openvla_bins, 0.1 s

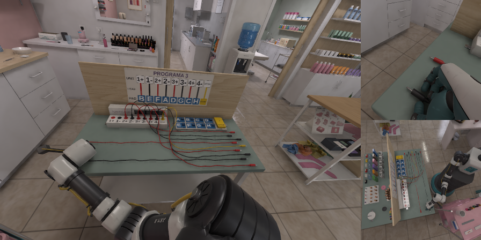R -475 190 621, -49 76 43, -30 -61 73, 10, tips 17 29 106, 17 65 108, 6 44 74, -10 40 66, -22 39 60. Base. Head -62 34. Camera 574, 11 -79 -60

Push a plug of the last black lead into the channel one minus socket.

127 128 128 128 128 128 28 128 128 128 128 128 128 128 128 128 128 128 128 128 128 128 128 128 128 128 128
